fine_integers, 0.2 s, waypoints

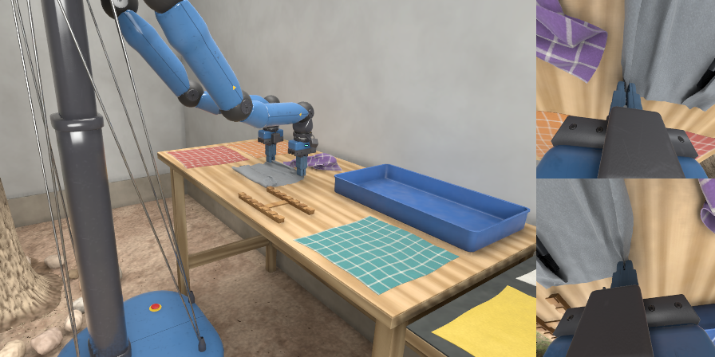R 601 -99 28, 1 0 -100, 100 0 1, 2. L 601 109 27, 2 1 -100, -100 0 -2, 7. Base. Camera -265 -1200 478, 52 79 -32, 84 -54 1
60146,-9913,2766,22139,22143,161,209,60088,10915,2696,-22078,22089,-136,670,0,0,0

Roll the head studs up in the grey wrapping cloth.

59934,-9936,3628,22270,22284,-178,0,59866,10887,3657,-22197,22221,172,535,14,9,-1
